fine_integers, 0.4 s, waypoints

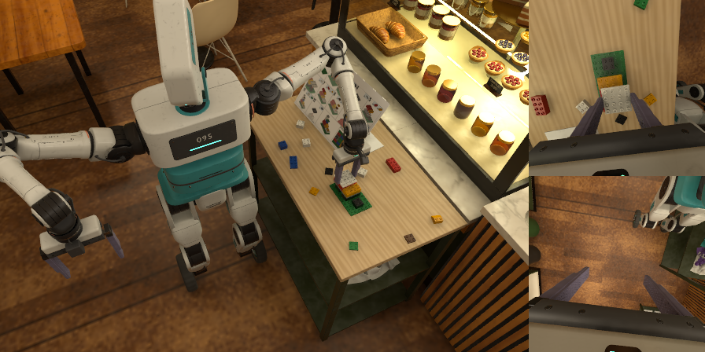R 367 -392 1150, 0 0 -100, 0 100 0, 128. L 238 486 882, 0 0 -100, 4 -100 0, 63. Base. Camera 988 -157 2146, -56 23 -80, 40 91 -2
36665,-39180,114960,-18,-31413,-1,12800,23816,48598,88194,31401,572,-43,6290,0,0,0

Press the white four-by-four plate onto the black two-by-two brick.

36576,-39193,115019,-17,-31420,1,12800,23743,48602,88217,31402,572,-20,5298,6735,-5,-17
